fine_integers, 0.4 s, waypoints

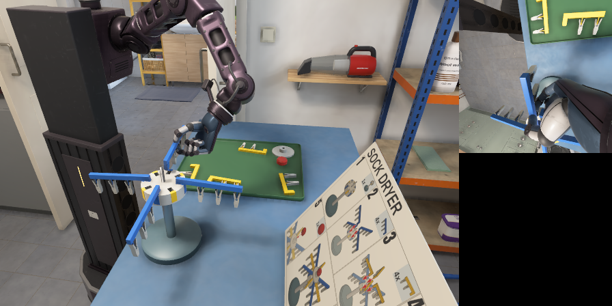R -259 -481 210, -82 57 -9, 13 3 -99, 3, tips 15 26 90, 16 46 92, 6 38 53, -9 36 48, -18 35 43. Base. Camera -759 -845 556, 78 35 -52, 40 -91 -1
-25928,-48115,20981,-14696,-8613,6573,322,1466,2608,9031,1641,4625,9217,557,3755,5315,-852,3565,4769,-1814,3475,4307,0,0,0

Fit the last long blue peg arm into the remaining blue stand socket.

-25928,-48115,20181,-14727,-8612,6579,0,1465,2909,8881,1570,4233,8917,550,3786,5341,-811,3604,4867,-1782,3437,4326,-83,-85,13
